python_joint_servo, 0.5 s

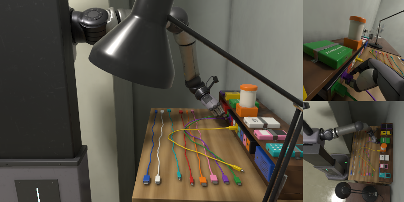R joints 130 74 -18 82 79 68 23, 154 -639 47, -6 -62 -79, -100 2 6, 3, tips 13 29 104, 13 52 106, 6 37 53, -8 36 47. Torso joints 830. Base. Camera -808 -349 392, 96 1 -28, 0 -100 -1
arm.servo_j([2.269, 1.300, -0.320, 1.432, 1.374, 1.191, 0.409])
arm.gripper.move(0.003)
arm.move_thumb(0.013, 0.029, 0.104)
arm.move_index(0.013, 0.052, 0.106)
arm.move_middle(0.006, 0.037, 0.053)
arm.move_ring(-0.008, 0.036, 0.047)
torso.move(0.830)
base.move(0.000, 0.000, 0.000)

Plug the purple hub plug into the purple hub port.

arm.servo_j([2.269, 1.300, -0.320, 1.431, 1.373, 1.191, 0.409])
arm.gripper.move(0.013)
arm.move_thumb(0.013, 0.022, 0.104)
arm.move_index(0.013, 0.058, 0.105)
arm.move_middle(0.006, 0.036, 0.055)
arm.move_ring(-0.008, 0.035, 0.050)
